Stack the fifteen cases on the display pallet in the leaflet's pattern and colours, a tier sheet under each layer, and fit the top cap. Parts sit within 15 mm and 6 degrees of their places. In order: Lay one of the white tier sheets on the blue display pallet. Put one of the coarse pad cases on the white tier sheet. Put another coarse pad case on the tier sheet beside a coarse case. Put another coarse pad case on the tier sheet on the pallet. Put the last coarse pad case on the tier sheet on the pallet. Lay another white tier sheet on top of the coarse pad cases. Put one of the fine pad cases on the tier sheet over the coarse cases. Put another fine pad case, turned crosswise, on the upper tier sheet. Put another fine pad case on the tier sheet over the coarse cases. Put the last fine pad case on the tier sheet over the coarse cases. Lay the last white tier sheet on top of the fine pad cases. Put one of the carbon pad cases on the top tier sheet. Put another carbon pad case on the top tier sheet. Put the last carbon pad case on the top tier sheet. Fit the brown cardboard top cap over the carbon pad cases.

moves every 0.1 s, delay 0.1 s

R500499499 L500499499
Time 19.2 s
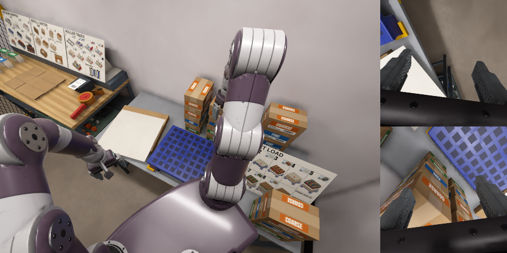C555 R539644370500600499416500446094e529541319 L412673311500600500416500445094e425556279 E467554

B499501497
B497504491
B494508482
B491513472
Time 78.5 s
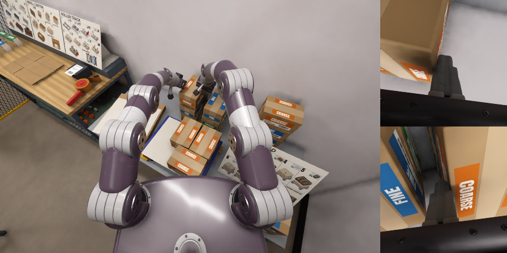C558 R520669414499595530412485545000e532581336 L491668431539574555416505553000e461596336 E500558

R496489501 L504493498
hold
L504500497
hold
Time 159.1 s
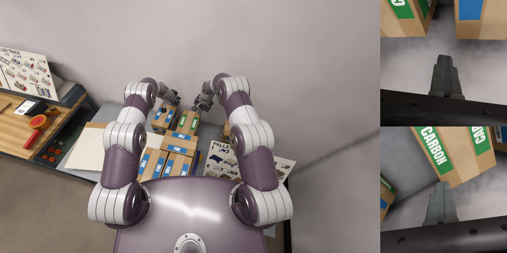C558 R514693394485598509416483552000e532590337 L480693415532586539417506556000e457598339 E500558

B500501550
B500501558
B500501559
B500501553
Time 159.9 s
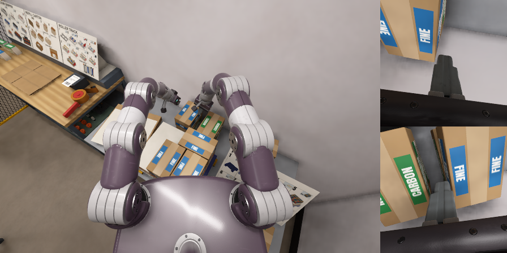C558 R514693394486599509416483552000e532590338 L480692415533586539417506556000e458598339 E500558

hold
hold
R500505499 L499505499
R501513498 L499513500
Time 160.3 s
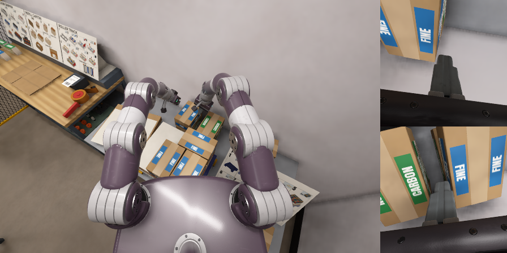C558 R514694394485599509416483552000e532591338 L480693415532586539417506556000e458599340 E500558

R501520498 L499520501
R501524498 L499524501
R501526499 L500525500
R501525499 L500524499
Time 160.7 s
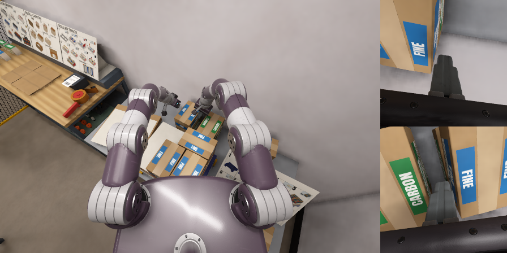C558 R514704393485599509416483552000e532599339 L480704416532586538417506556000e457609340 E500558

R501519499 L500520498
R500513500 L501514498
R495507502 L504506496
R490502504 L508501494
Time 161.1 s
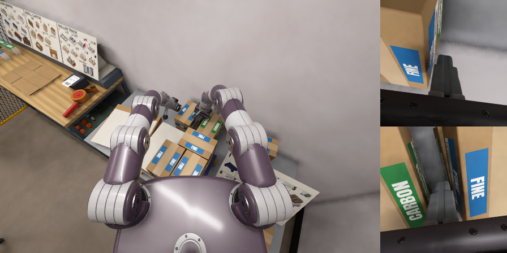C558 R514711394485599509416483552000e532606340 L481711416532586539417506556000e458616340 E500558

R489499505 L509498493
R491497505 L508498492
R494494503 L506495494
R495488503 L505490495
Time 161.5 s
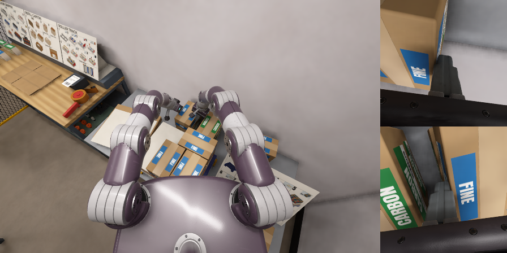C558 R511711396486599508416484552000e530608340 L483709414532586540417505556000e459613340 E500558

R496480503 L504484496
R496475502 L504480496
R496477501 L504482496
R496482501 L504487496
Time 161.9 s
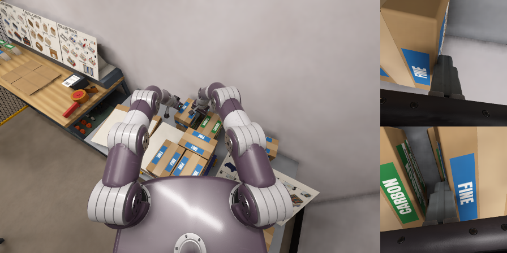C558 R511704396487599508416484552000e530602339 L483702414532586540417505556000e460606340 E500558

R496489502 L504494496
hold
hold
hold
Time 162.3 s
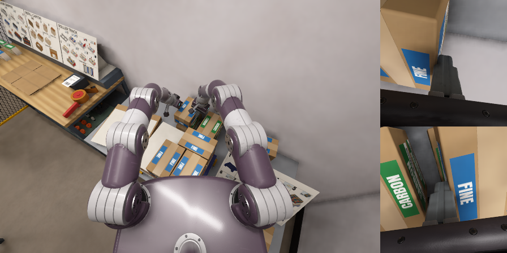C558 R511702396487599508416485552000e530600339 L483700414532586539417505556000e459604339 E500558

R494488499 L502493493
R491479495 L499484490
R488468491 L496473486499500499500
R485460488501500501500 L493465482
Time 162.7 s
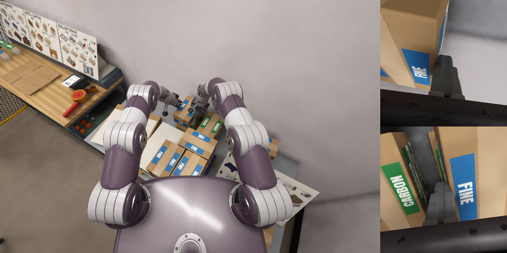C558 R509695393487599508416485552000e528593337 L481694412532586539417505556000e458596338 E500558

R482453485 L490458479
R479451481500499501500 L487457475
R475453477 L484459471498501498500
R472457473500500501500 L481463468
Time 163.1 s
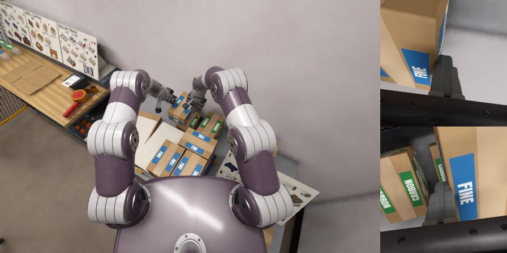C558 R502677385488599508415486552000e525575330 L474675403533586539417506556000e453577330 E500558

R469460471500500501500 L478467465
R468463469499499501500 L477469463498500498500
R467465467499499501500 L477471462497501498500
R467468466 L476474462498501498500
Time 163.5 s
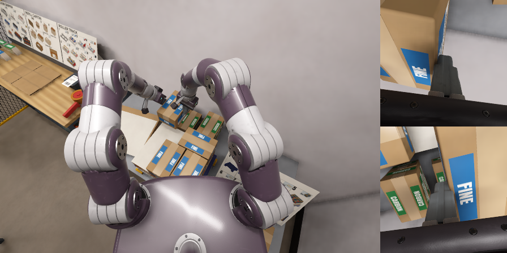C558 R490662371490599506415488551000e520562319 L462661389534586538418508556000e447562319 E500558

R465474465500500501500e494487485 L474481459498501498500e484475476
R464481462499500501500e485486476 L473487457498501498500
R462488461500499501500e483489477 L472494456497501498500
R462493460500499501500e482493479 L471498455497501498500
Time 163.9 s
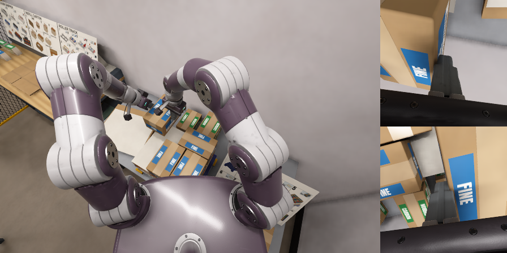C558 R477656355492600505415491551000e513556308 L448655373536586537418510557000e440553308 E500558

R462495461500499501500e482496480 L472501455
R464495462500499501500e484498482 L473501457498501498500
R468496466e485499484 L477502461497501498500
R471497471500500502500e487500486 L481502466
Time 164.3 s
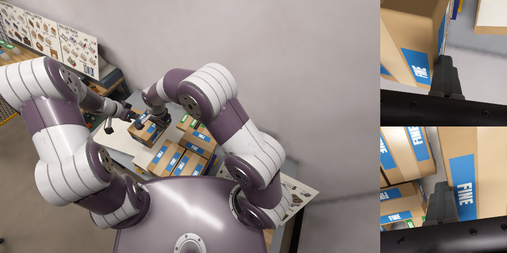C558 R463655338495600503414494551000e507555300 L435655356538585536419512557000e433550299 E500558

R474499474500500501500e487502488 L483504469
R476504476e486505490 L485509471498500498500
R480514482e485509494 L490518476
R486523489e485513500 L495527483498501499500
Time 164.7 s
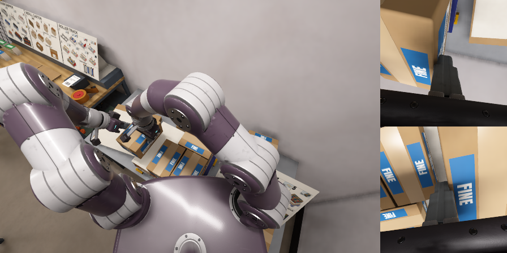C558 R455659328496600502414495551000e500557297 L426659346539585536419513557000e427551296 E500558

R491529496 L501533490
R495531500 L505535494
R497532502 L506535495498500499500
R497530502 L506534495
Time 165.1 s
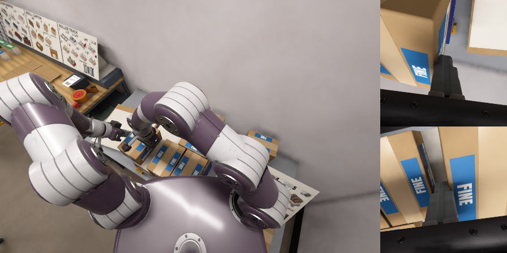C558 R454673326496600502414495551000e495565299 L425673344539585535419514557000e421561301 E500558

R497524501 L506528494
R496516501 L506519494
R496507502 L506510495
R496500502502500502500
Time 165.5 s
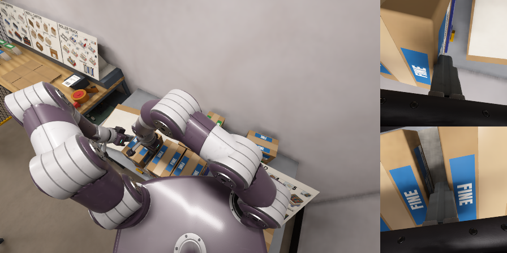C558 R454682326496600502414495551000e492570301 L425682344539585535419514557000e419568304 E500558

hold
hold
R496498504502499502500 L505502497
R496499506502498502500 L505504498499499499500
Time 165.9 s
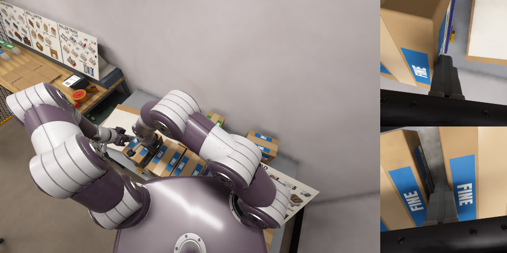C558 R454682326496600502414495550000e492571301 L425682344539585535419514557000e418569304 E500558

R497501505 L505505497
R497501503 L505505496
R499500501 L504503497
R501497499 L502501498
